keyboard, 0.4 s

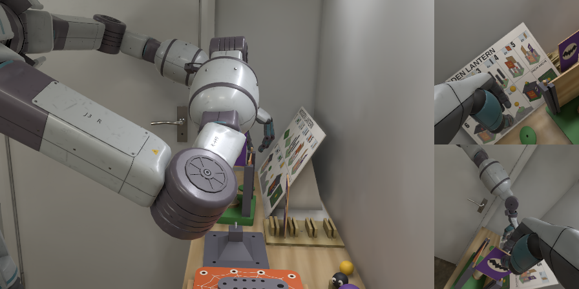R 40 266 1215, 6 97 22, 16 -23 96, 0, tips 22 48 152, 30 67 154, 6 68 154. L 146 424 1482, 0 100 0, -99 0 17, 16, tips 21 -39 153, 30 -76 155, 6 -76 155. Base. Camera 1414, 1 27 96, 100 -2 0

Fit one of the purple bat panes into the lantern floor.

R> d1 w11 k4
